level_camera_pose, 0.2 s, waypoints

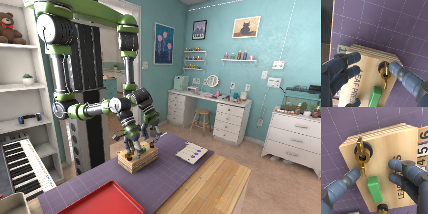R -107 427 634, 9 99 11, -65 -2 76, 42, tips 0 -30 146, 12 29 147, -12 29 146. L -36 408 740, 0 100 0, 85 0 -52, 42, tips 0 31 146, 12 -29 146, -12 -29 146. Base. Camera 1370, 1 30 96, 100 -4 0
R473607408509599511435498576042t500500500i500500500m500500500 L491602435500600500585500448042t500500500i500500500m500500500 B500500500

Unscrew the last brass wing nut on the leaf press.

R473608409510599511435498576046t500499501i500506502 L491602434500600500585500448041t500497499i500502500m500502500
